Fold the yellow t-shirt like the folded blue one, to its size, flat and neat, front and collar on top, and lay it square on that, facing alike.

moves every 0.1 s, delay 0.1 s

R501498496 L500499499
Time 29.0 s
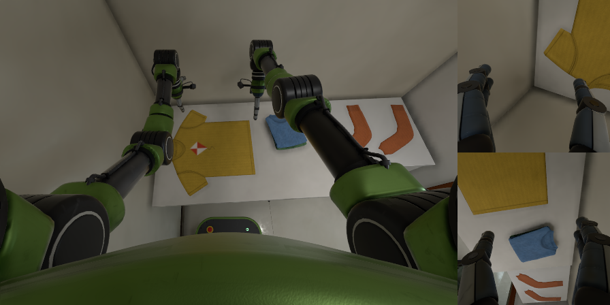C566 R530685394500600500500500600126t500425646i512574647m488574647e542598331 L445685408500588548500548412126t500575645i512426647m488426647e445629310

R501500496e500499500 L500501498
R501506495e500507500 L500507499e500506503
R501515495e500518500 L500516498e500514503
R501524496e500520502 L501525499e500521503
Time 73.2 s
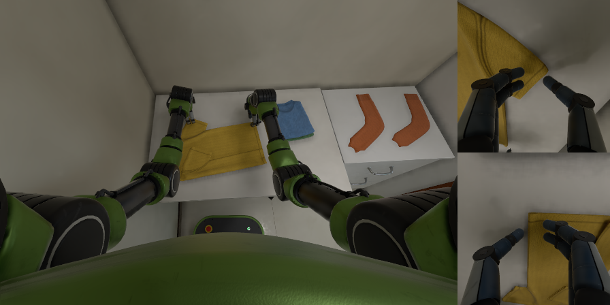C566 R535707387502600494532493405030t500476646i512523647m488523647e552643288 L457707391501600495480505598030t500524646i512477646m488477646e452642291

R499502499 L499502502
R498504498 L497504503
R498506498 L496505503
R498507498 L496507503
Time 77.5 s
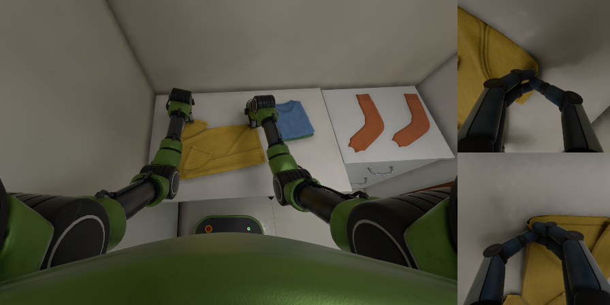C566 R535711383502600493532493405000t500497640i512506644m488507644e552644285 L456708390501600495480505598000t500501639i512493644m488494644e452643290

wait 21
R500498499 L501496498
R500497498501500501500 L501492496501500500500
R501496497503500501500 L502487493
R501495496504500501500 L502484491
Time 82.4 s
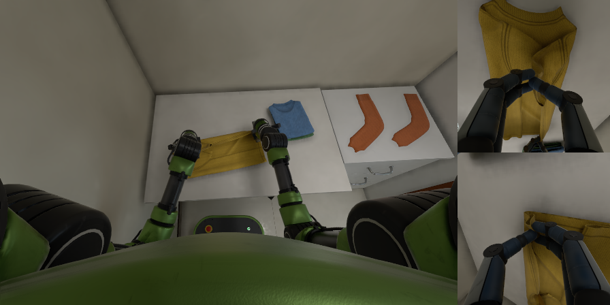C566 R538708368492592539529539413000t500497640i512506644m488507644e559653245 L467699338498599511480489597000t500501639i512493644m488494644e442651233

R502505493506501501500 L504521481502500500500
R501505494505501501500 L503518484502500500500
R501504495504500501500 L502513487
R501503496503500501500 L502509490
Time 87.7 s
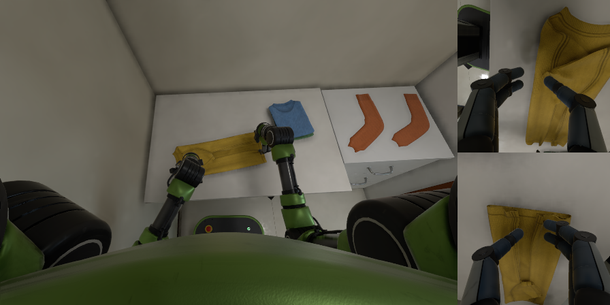C566 R541701349499600504538505407032t500475646i512524647m488524647e559653245 L469700315500600500477500597033t500525645i512476646m488476647e435648221

R497475497497497499500 L495478505500498500500
R497476498497497499500 L495479505
R497480498 L496482505
R497484499 L497486504
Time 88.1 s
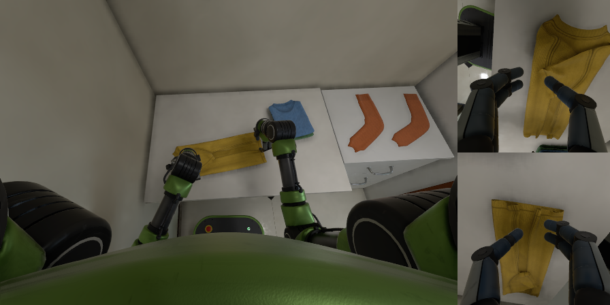C566 R540693349500600501541501409033t500474646i512524647m488524647e558653248 L467693317500600500475500597033t500526645i512476646m488476647e436648222

R498490498499499500500 L498491502
hold
hold
hold
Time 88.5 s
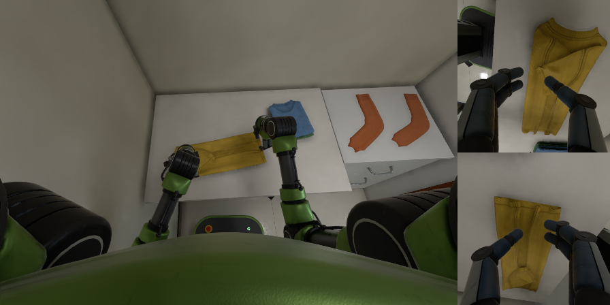C566 R540690348500600500542500409033t500474646i512524647m488524647e558653248 L467690318500600500475500597033t500526645i512476646m488476647e437649223

hold
L500500501500498500500
L499500502500495500500
L499500504499492500500
L499500505499489500500
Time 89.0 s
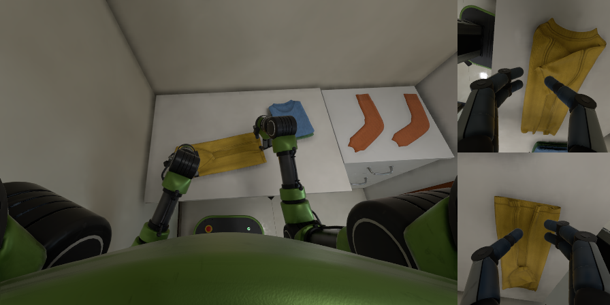C566 R540690348500600500542500409033t500474646i512524647m488524647e558653249 L467690319500600500473500596033t500526645i512476646m488476647e437649224

R501500499500499500500 L499500507499486500500
L500501508499483499500
R501500498500498500500 L502501510499480498500
R502499498500497500500 L503500512500477498500
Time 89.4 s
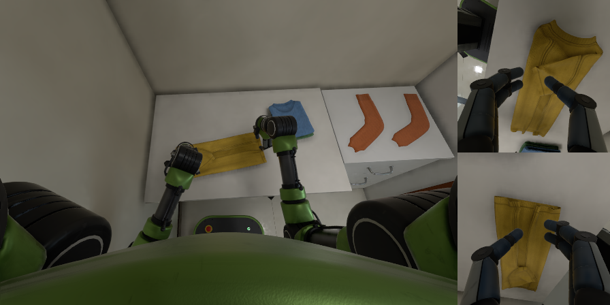C566 R540690348500600500542500409033t500474646i512524647m488524647e558653249 L467690321501600499458501591033t500526645i512476646m488476647e440650229

R502500497500496500500 L504500513500476497500
R502500496500496500500 L505500513501476497500
R503500496501495500500 L506499514501476496500
R503500496501494500500 L507499515502476496500
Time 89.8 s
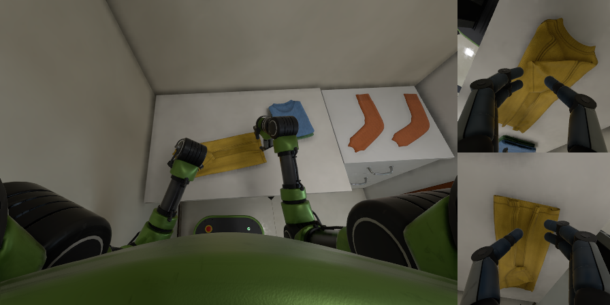C566 R540690348500600500546500411033t500474646i512524647m488524647e558653248 L468691325504600500436503577033t500526645i512476646m488476647e443652236

R503500495501494500500 L507499516502476496500
R503501495500493500500 L508499517503476496500
R504501495500493500500 L508498518504476496500
R504501495500492501500 L508498518504476495500
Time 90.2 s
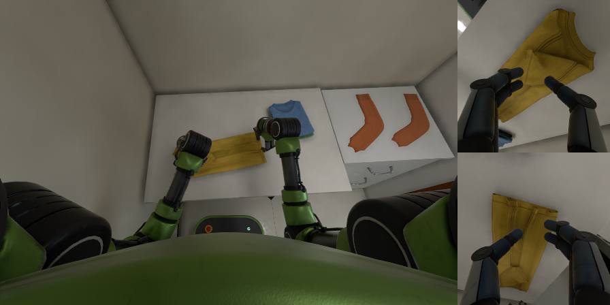C566 R541690346500600501552501415033t500474646i512524647m488524647e559653247 L470691331509600504418505557033t500526645i512476646m488476647e446653243

R505501495501492501500 L508498519505476495500
R504501495501491500500 L508498520506476495500
R504501494501491500500 L508497521506476495500
R504501494500490500500 L507497522507477495500
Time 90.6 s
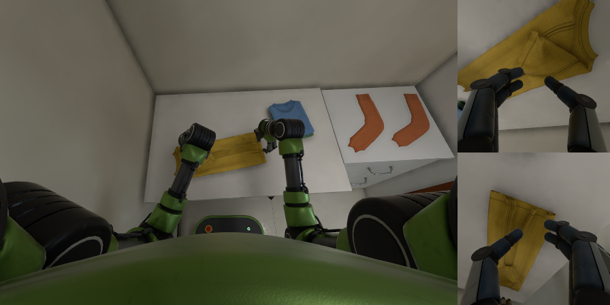C566 R543691345499600502560502420033t500474646i512524647m488524647e559653245 L473690337512598512406507533033t500526645i512476646m488476647e448653249

R505502494500490500500 L507497523507477495500
R504502494501489500500 L506496524508477495500
R505503494501489500500 L506496525509478495500
R504503494501489500500 L505495526510478495500
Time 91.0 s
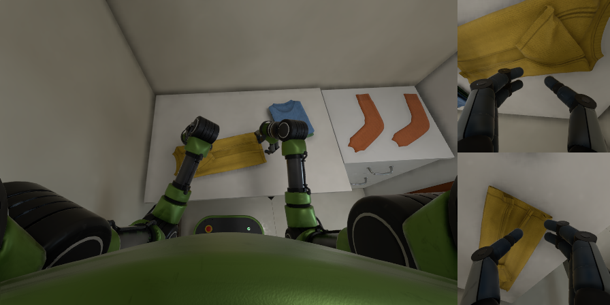C566 R544692343499600502569502427033t500474646i512524647m488524647e558653244 L476689345513596523401511509033t500526645i512476646m488476647e451652255

R504503494500489501500 L506496525510478494500
R504503494500488500500 L507496525509478493500
R504503495501488500500 L510498522508479491500
R503503495501489500500 L513499521507480489500
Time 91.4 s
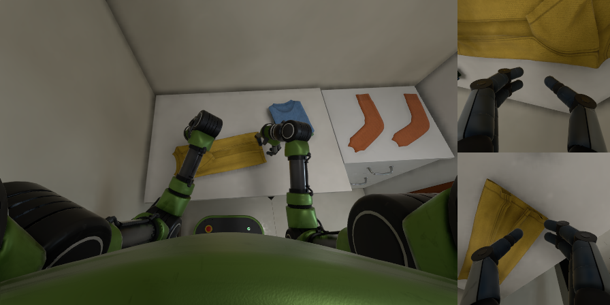C566 R545693342499600502577503437033t500474646i512524647m488524647e558653244 L478688354512592536403518486033t500526645i512476646m488476647e454652260

R502503495501489500500 L515500518505480487500
R502503495500489500500 L517501516504480486500
R502503495500489501500 L518501514502481485500
R501503496500489501500 L520502512501481484500
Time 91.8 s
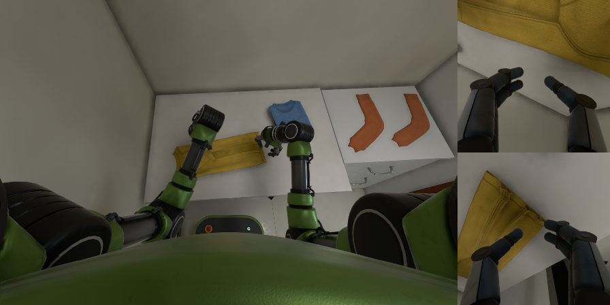C566 R546694340498600503584503445033t500474646i512524647m488524647e558653244 L482688360515589544410531469033t500526645i512476646m488476647e455651264

R501503496501490500500 L520502511500482484500
R500503496501490500500 L520503509499482484500
R500503496501490500500 L520502507498482484500
R500503496500490500500 L520502506497481484500
